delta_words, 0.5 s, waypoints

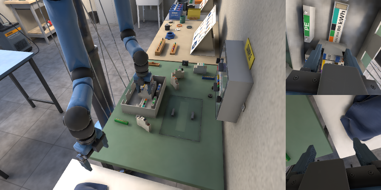R -231 606 339, 0 100 0, -45 0 -89, 94. L -48 667 774, 1 100 1, -96 0 28, 56. Base. Camera 738, -6 67 74, 100 8 0

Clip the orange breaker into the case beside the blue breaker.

R right 0 L right 4 up 28 away 3 ccw 2 B500500500
